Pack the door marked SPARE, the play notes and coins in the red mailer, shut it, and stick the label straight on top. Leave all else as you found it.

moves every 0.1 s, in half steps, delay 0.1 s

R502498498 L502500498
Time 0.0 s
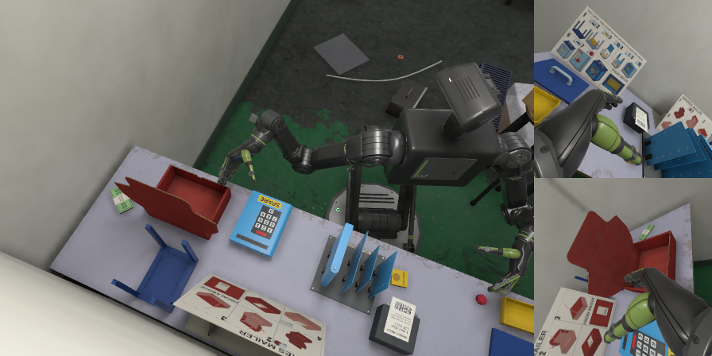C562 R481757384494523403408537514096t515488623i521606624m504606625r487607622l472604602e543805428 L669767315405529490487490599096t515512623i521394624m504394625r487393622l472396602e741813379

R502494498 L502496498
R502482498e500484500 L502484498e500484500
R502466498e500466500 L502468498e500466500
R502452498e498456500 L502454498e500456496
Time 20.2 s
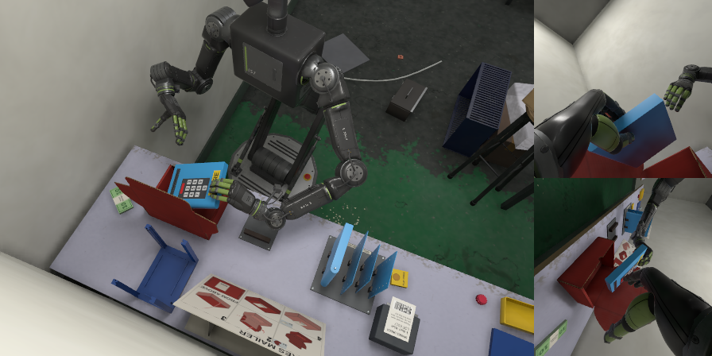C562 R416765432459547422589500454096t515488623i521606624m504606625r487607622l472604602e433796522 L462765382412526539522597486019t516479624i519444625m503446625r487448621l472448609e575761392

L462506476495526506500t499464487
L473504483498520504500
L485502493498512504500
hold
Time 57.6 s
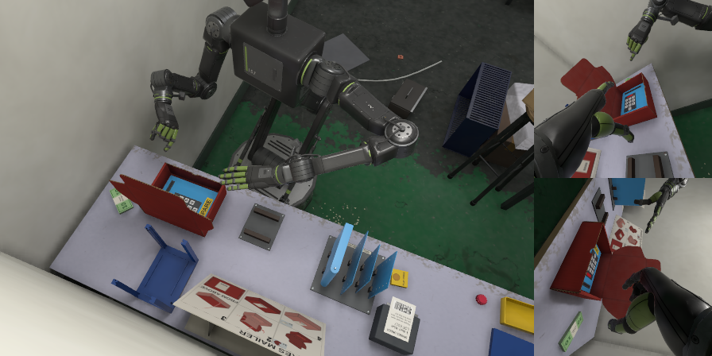C562 R409768426451557435571483431045t515505625i515587626m506543574r490540566l479539560e438798516 L493768386475597504596526487096t515479624i527357597m504346601r482355598l461377585e600713395

R474510481500530480500m500500501e491496493
R474510481500528480500e491496489
R474508479500528480500e493494485
R474506479500530480500e500496476
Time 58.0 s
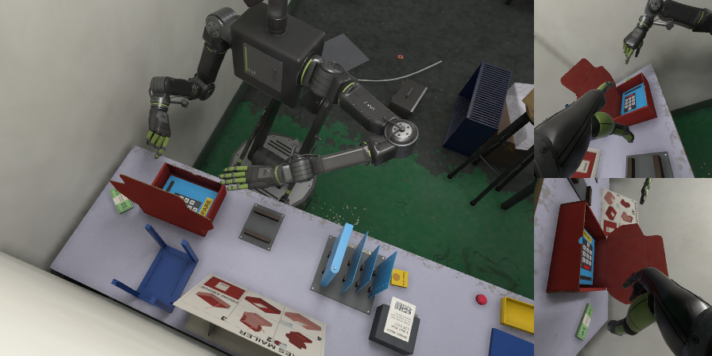C562 R403771421448566446550473418047t515504624i515589625m506543575r490541566l479539560e436797514 L493768386475597504596526487096t515479624i527357597m504346601r482355598l461377585e600714395

R474508479500530478500e503496472
R474508479500528478500e494494475
R474508481500528480500e488490479
R472510481500530480500e486490479
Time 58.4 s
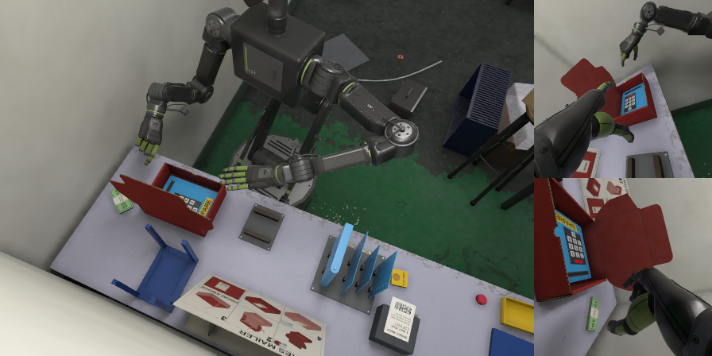C562 R397774417449575458526467409047t515504624i515589625m506543575r490541566l479539560e435795509 L493768386475597504596526487096t515479624i527357597m504346601r482355598l461377585e600713395

R472508481500530480500e486488477
R472508481500528480500e484486474
R472508479500528478500e484484474
R470510479500530478500e482482474
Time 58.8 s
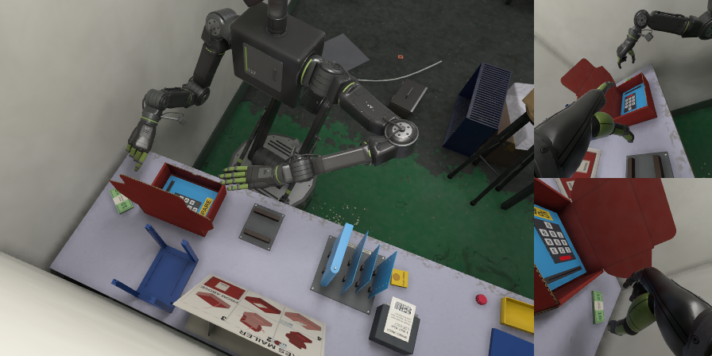C562 R391776412454583469500465406047t515504624i515589625m506543575r490541566l479539560e432793504 L493768386475597504596526487096t515479624i527357597m504346601r482355598l461377585e600713395

R472508481500528480500e480482474
R469508483500528480500e480480474
R470508481500530478500e481478472
R470508481500530478500e479476472
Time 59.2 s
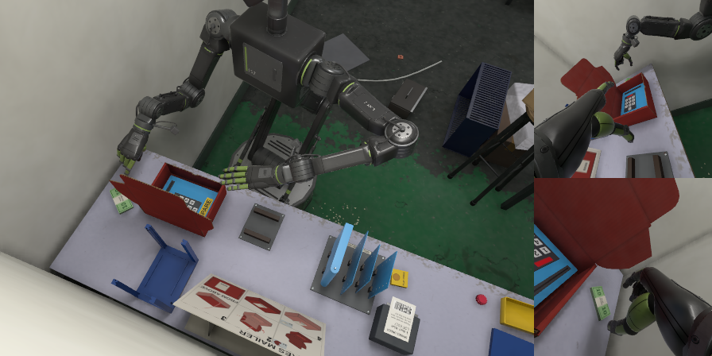C562 R385779408463591478473467409047t515504624i515589625m506543575r490541566l479539560e428789498 L493768386474597504596526487096t515479624i527357597m504346601r482355598l461377585e600713395

R472510481502528480500e478474474
R470508481500528480500e478472474
R470508481500528480500e479470472
R469510483500530478500e479470472
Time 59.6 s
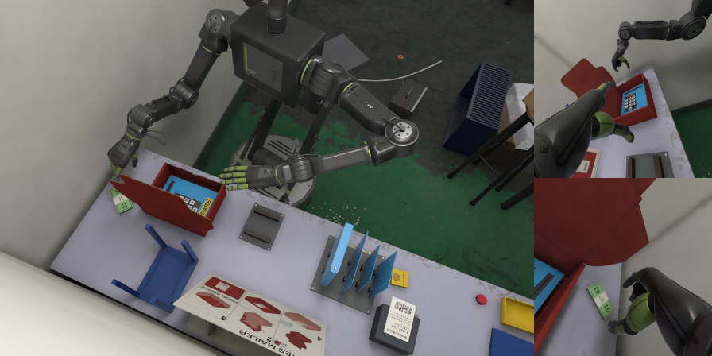C562 R379782403475596486450475418047t515504624i515589625m506543575r490541566l479539560e423783492 L493768386474597504596526487096t515479624i527357597m504346601r482355598l461377585e600713395

R469508483500530478500e487470467
R469508483500528480500e487468467
R472508481500528480500e483464470
R469510483500530480500e481458472
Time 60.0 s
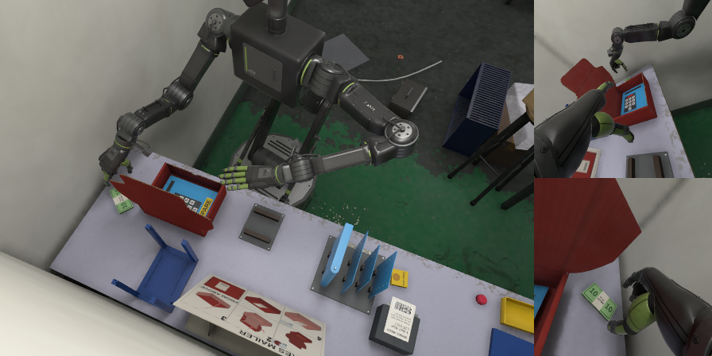C562 R373784398489599490429485431047t515504624i515589625m506543575r490541566l479539560e419776485 L493768386474597504596526487096t515479624i527357597m504345601r482355598l461377585e600713395

R469510483500528480500e481456472
R473508485500526482500e482458474
R479506490499520486500e486466481
R486500495499512492500e489474487
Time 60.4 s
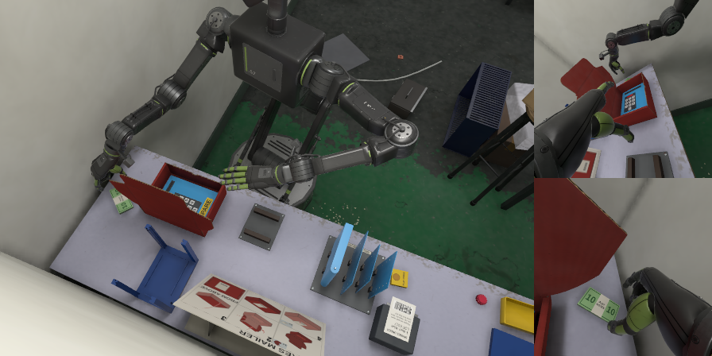C562 R367787394502600491415498447047t515504624i515589625m506543575r490541566l479539560e415767479 L493768386475597504596526487096t515479624i527357597m504345601r482355598l461377585e600714395

R492498499498506496500
hold
R500498502500500500500
R502498502
R502502502
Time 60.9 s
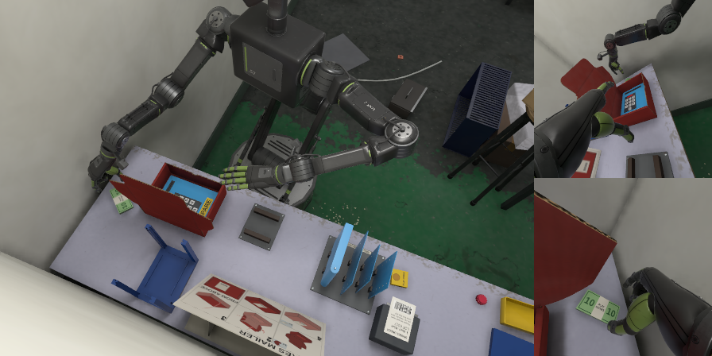C562 R366787394505599491413500450047t515504624i515589625m506543575r490541566l479539560e414764478 L493768386474597504596526487096t515479624i527357597m504345601r482355598l461377585e600713395

R504520498
R507542495
R507562493500498500500
R507568493
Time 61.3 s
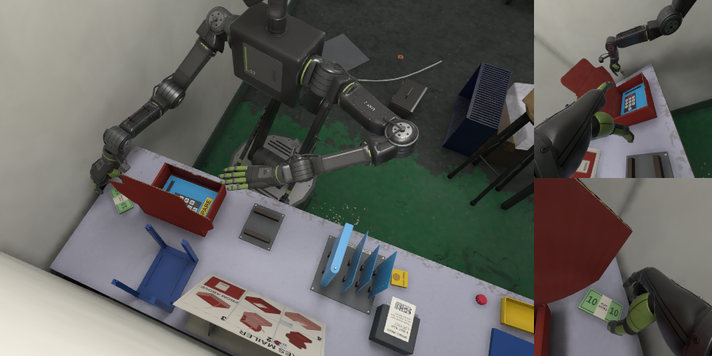C562 R367792392505599491413500450047t515504624i515589625m506543575r490541566l479539560e415765478 L493768386474597504596526487096t515479624i527357597m504345601r482355598l461377585e600713395

R507556495
R504538498
R502528500
R500524502
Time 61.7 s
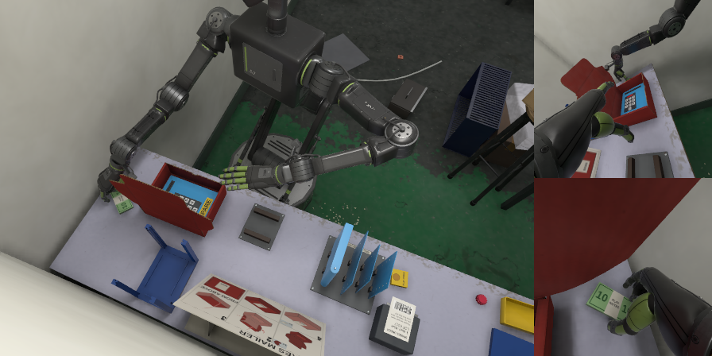C562 R368805391505599491414500449047t515504624i515589625m506543575r490541566l479539560e418768478 L493768386475597504596526487096t515479624i527357597m504345601r482355598l461377585e600713395

R500524502
R502520502
R502510502
R500502504
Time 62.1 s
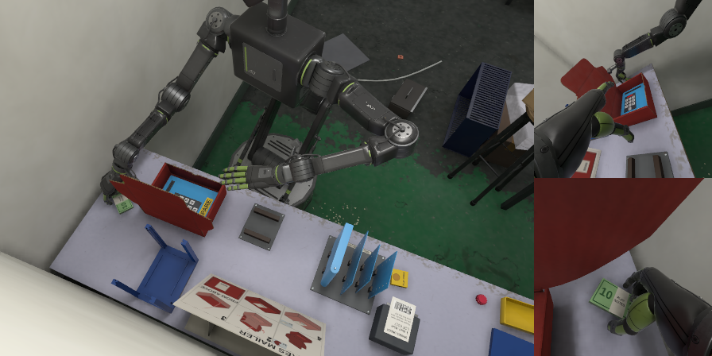C562 R368810390505599491414500449047t515504624i515589625m506543575r490541566l479539560e419769477 L493768386474597504596526487096t515479624i527357597m504345601r482355598l461377585e600713395

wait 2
Rt499505500i500494500
R500498502
hold
Rt500504500i500494500
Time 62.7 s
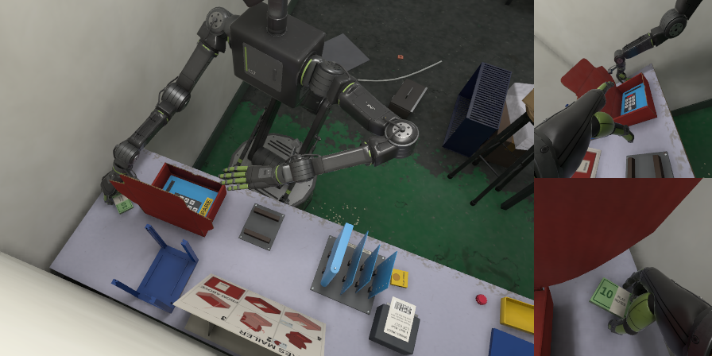C562 R368810390505599491414500450043t515507624i515586625m506543575r490541566l479539560e419769478 L493768386474597504596526487096t515479624i527357597m504345601r482355598l461377585e600713395

R500500502t500504500
Rt500504500i500495500
Rt500504500i500495500
Rt500504500i500495500
R502490504t500504500i500495500
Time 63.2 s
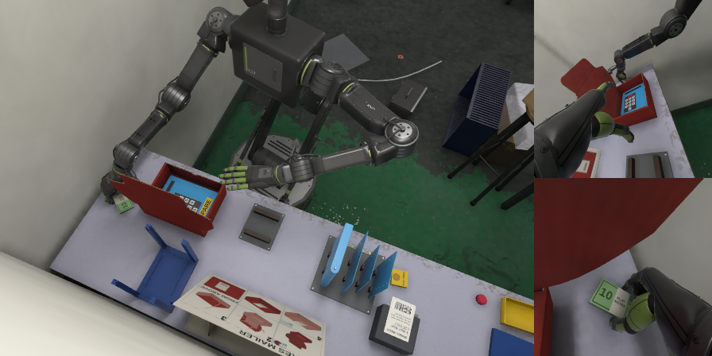C562 R368810390505599491414500450036t515511624i515581625m506543575r490541566l479539560e419769477 L493768386474597504596526487096t515479624i527357597m504345600r482355598l461377585e600713395

R502478504t500502500i500498500
R498466502t501507499i501493499m500500498r500500498l500501498
R498460504t501513499i501488499m500500497r500500497l500500497 Lm500499498
R499448506t501514498i501486498m500500497r500500497l501500497
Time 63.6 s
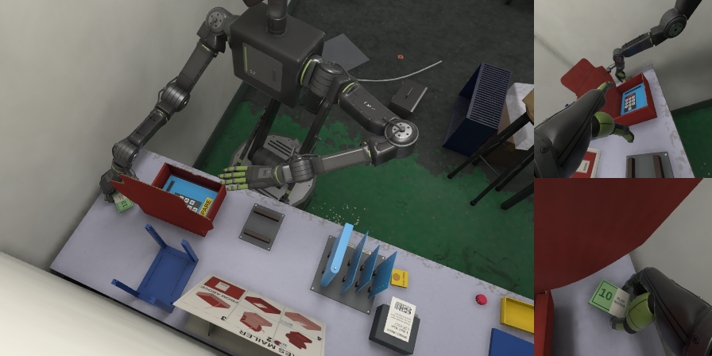C562 R368807390505599491414500449034t515512624i515579625m506543574r490541566l479539559e418769478 L493768386475597504596526487096t515479624i527357597m504345600r482355598l461377585e600713395

R503440512500498500500t501516498i501485498m500500497r500500497l501500497
R513448531504494502500i502485498m500500497r500500497 Lm500497496
R527460551506492505500m500500497r500500497l500500498
R545464558507486507500m500500497r500500497l500500498 L500498504
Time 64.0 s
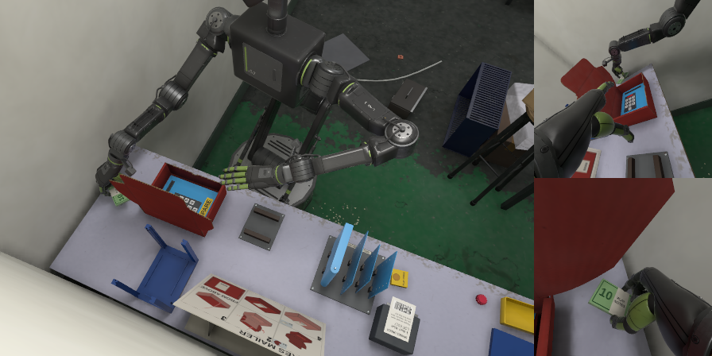C562 R369796394504600492415500448032t515513624i515578625m506543570r490540562l479539555e416769480 L493768386474597504596526487096t515479624i527357597m504346602r482355598l461377585e600713395

R561462554508482505500e492526543
R573458533506478501500m500500497r500501497l500501498
R583452512504474496500 Lm500499498
R587452490501474492500m500500497l500501498
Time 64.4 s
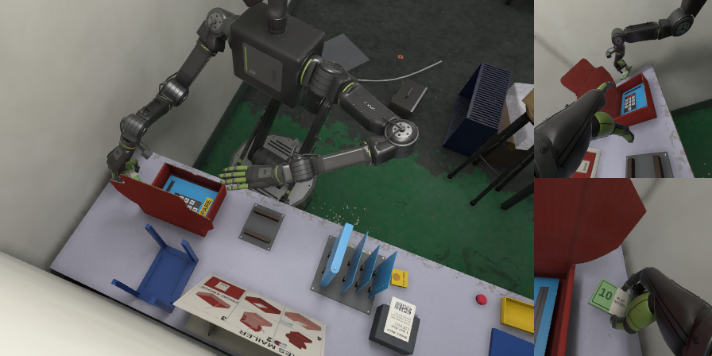C562 R381788404501600497422498438032t515514624i516578625m506544567r490540559l479540553e415775489 L493768386474597504596526487096t515479624i527357597m504345600r482355598l461377585e600713395

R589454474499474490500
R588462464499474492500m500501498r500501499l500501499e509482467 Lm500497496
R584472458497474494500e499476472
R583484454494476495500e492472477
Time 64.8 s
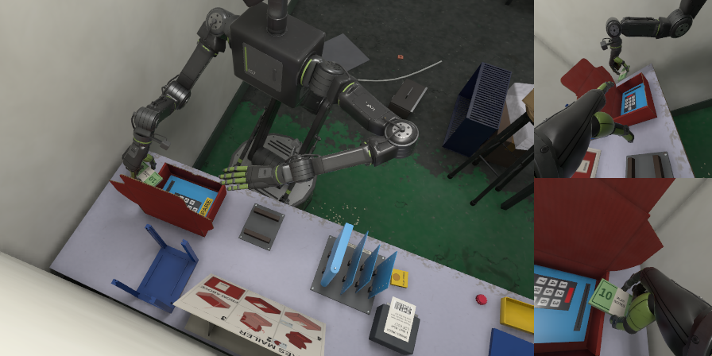C562 R401778399506600497436502423032t515514624i516578625m506544564r490541557l478541551e418773483 L493768386474597504596526487096t515479624i527357597m504346602r482355598l461377585e600713395

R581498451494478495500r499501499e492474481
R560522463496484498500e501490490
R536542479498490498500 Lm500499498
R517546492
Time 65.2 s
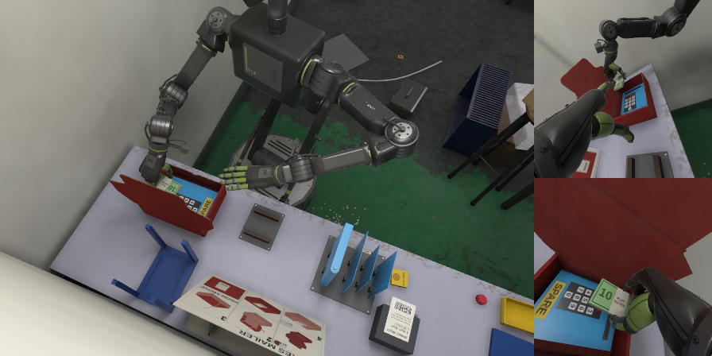C562 R417779389509600496449501414033t515514624i516578625m506545563r490542556l478541551e417768479 L493768386474597504596526487096t515479624i527357597m504345600r482355598l461377585e600713395

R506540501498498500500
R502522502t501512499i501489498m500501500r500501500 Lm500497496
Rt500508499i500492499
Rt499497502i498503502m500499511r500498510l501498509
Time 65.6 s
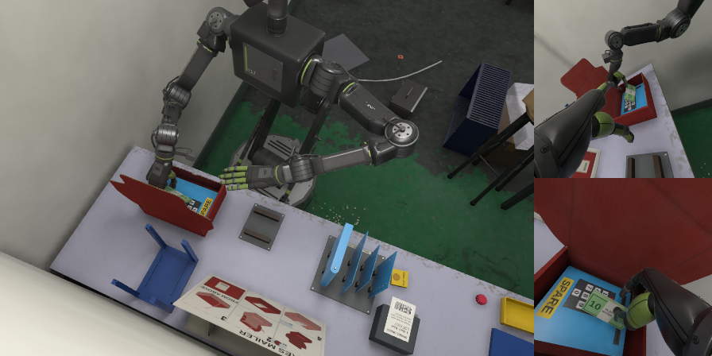C562 R420787388509599495451500413010t516529622i517562623m506545563r490543556l478541551e419772481 L493768386475597504596526487096t515479624i527357597m504346602r482355598l461377585e600713395

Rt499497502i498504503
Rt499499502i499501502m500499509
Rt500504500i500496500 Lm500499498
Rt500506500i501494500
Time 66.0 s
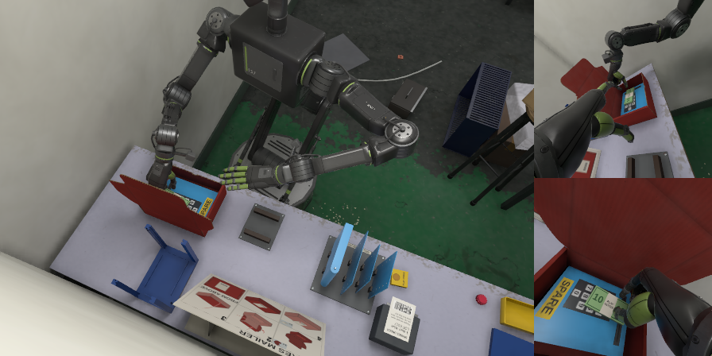C562 R420787388509599495451500413009t515529624i515564626m506543573r490541565l479539559e419772481 L493768386474597504596526487096t515479624i527357597m504345600r482355598l461377585e600713395

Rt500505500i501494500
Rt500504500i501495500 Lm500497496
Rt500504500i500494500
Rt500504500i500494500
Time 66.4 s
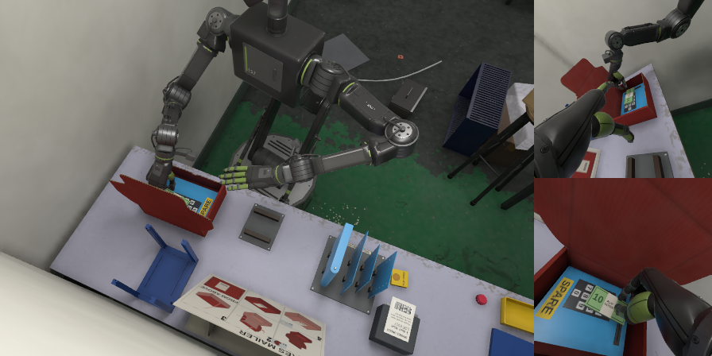C562 R420787388509599495451500413000t515535624i516556626m506543574r490541566l479539560e419772481 L493768386474597504596526487096t515479624i527357597m504346602r482355598l461377585e600713395

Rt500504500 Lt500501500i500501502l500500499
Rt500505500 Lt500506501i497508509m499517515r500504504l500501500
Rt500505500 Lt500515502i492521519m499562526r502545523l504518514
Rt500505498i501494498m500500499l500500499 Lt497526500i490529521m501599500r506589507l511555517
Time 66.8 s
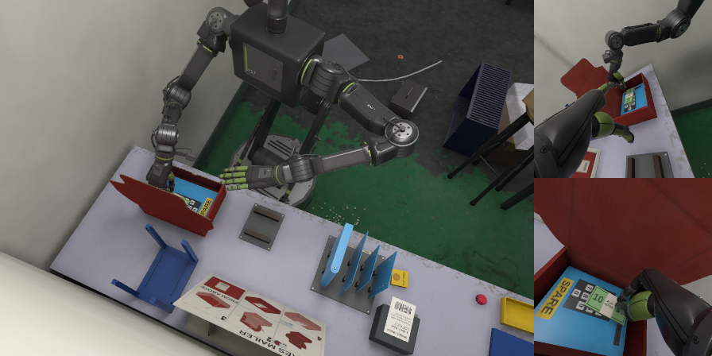C562 R420787388509599495451500413000t515539625i517552626m506543574r490541566l479539560e419772481 L493768386474597504596526487096t515481624i526359600m504348605r482356599l462377585e600713395

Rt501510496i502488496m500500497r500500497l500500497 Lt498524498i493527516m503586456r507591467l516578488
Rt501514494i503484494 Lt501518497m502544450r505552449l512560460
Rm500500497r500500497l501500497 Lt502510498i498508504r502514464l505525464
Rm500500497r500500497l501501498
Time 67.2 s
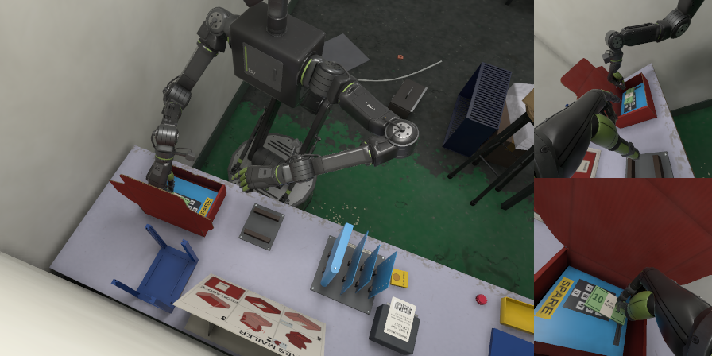C562 R420787388509599495451500413000t515541624i518550625m506543572r490541563l478539557e419772481 L493768386475597504596526487069t514507624i516391622m506456581r489458580l478458579e600713395

Rm500500497l501501498 Lr500501496
Rt501509496i500490496l500500499 Lr500500498l501500498
Rt500493499i498505500m500500501r500500501l501499501 Lr500500498
R500496502t499473501i497527502m500500505r500500502l501499503 Ll501500498
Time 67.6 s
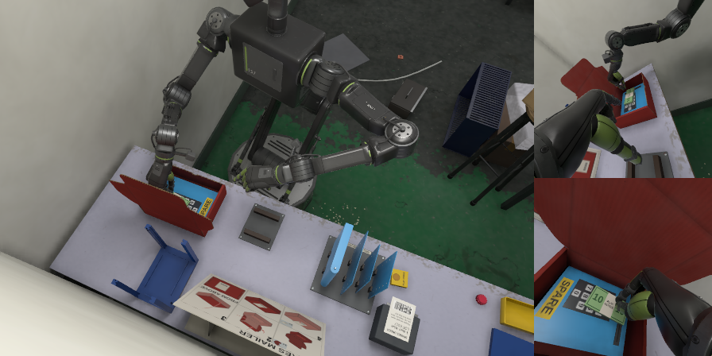C562 R420787388509599495451500413000t515541624i520550625m506543569r490541561l479540555e419772481 L493768386474597504596526487071t515512623i515396624m507457575r490460567l479462563e600713395

Rt499467501i498533502m500500506l500499503 Ll500500498
R500498502i497529499r500500502
Rt500488499i498514498r500500502l500500502
R499502506496498500500t500497499r500500502 Ll500500499
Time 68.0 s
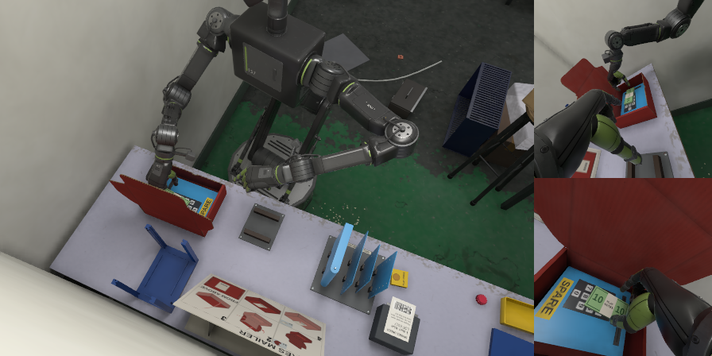C562 R420787387509599495451500413037t515510625i517581627m506543574r490540563l479539558e419772481 L493768386474597504596526487071t515512623i515396624m507457575r490460566l479461561e600713395

R501504512490498499500r500500502
R500506518482496498500
R500508524474494496500
R502510526470494497500t500501501i499499500
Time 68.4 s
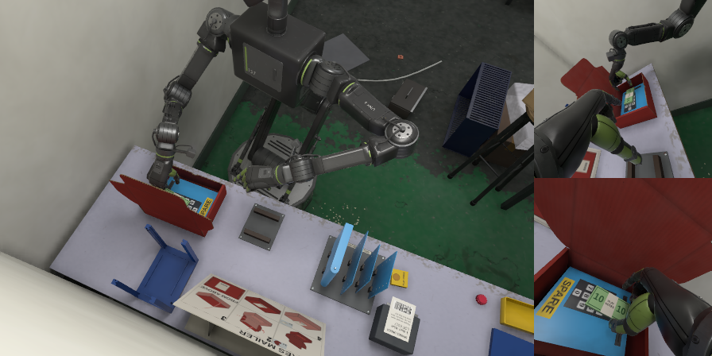C562 R420788389510599488452494412043t515507624i516587626m506543575r490540566l479539559e418775486 L493768386474597504596526487071t515512623i515396624m507457575r490460566l479461560e600713395

R506510523470496501500
R515508515471500507500i500499500
R525506508475504514500
R532500501480510518500
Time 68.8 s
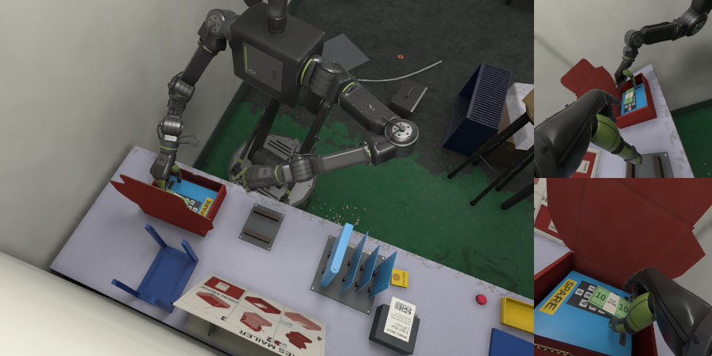C562 R421790392509594467455474415041t515508625i515586626m506543575r490540566l479539559e420784499 L493768386474597504596526487071t515512623i515396624m507457575r490460566l479461560e600713395

R534490497488516521500
R532480499498518520500
R524470506508516517500e517496463
R506460519515512507500e491480463
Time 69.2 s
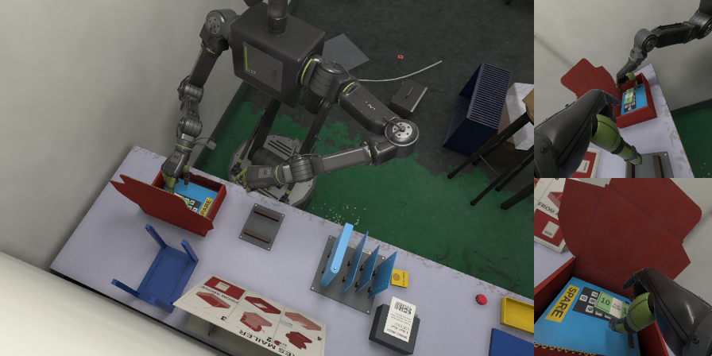C562 R427788392491591459451460422041t515508625i515586626m506543575r490540566l479539559e428789499 L493768386474597504596526487071t515512623i515396624m507457575r490460566l479461560e600713395

R487454535520504496500e474472473
R476452546525498486500e466468481
R471450552528494481500e453460484
R471450554526492480500e451458485
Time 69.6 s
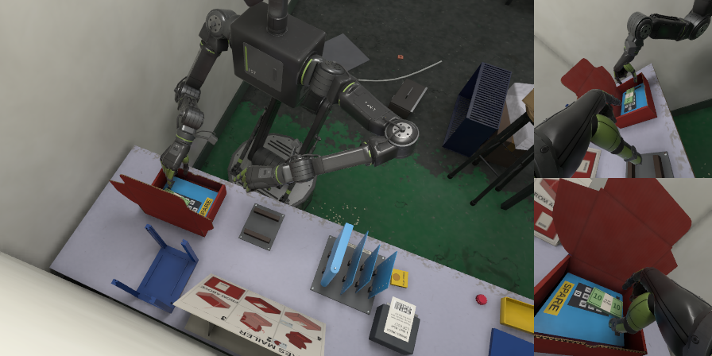C562 R426780399491596472448472420041t515508625i515586626m506543575r490540566l479539559e424784493 L493768386474597504596526487071t515512623i515396624m507457575r490460566l479461560e600713395

R471452552526492480500
R476458542522494484500
R481468532517496488500
R488480521511498491500
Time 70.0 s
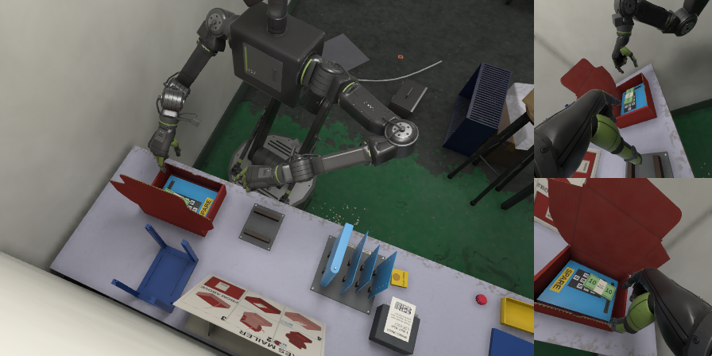C562 R421770410505599490450494414041t515508625i515586626m506543575r490540566l479539559e415776490 L493768386475597504596526487071t515512623i515396624m507457575r490460566l479461560e600713395

hold
R498496504
hold
hold
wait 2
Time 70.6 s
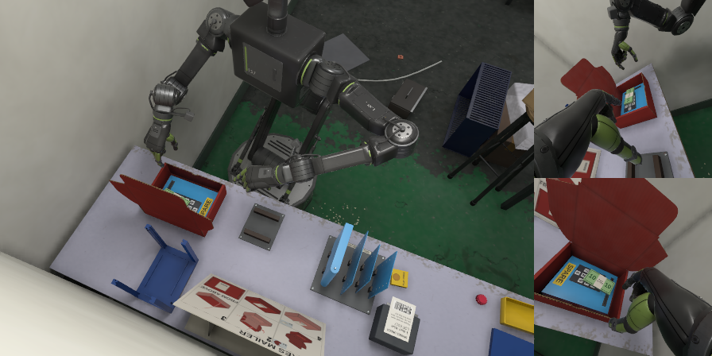C562 R420768412509599495451500413041t515508625i515586626m506543575r490540566l479539559e414774489 L493768386474597504596526487071t515512623i515396624m507457575r490460566l479461560e600713395

R499498506
hold
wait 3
L493494505500500504500
L485486509499502508500
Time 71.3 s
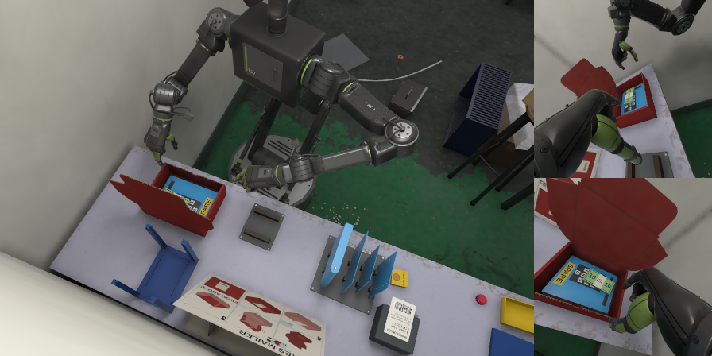C562 R420768413509599495451500413041t515508625i515586626m506543575r490540566l479539559e414774490 L493768386474597504596526487071t515512623i515396624m507457575r490460566l479461560e600713395

L477476510499504514500
L469468511500502520500
L461460512500502526500
L455450512499500530500
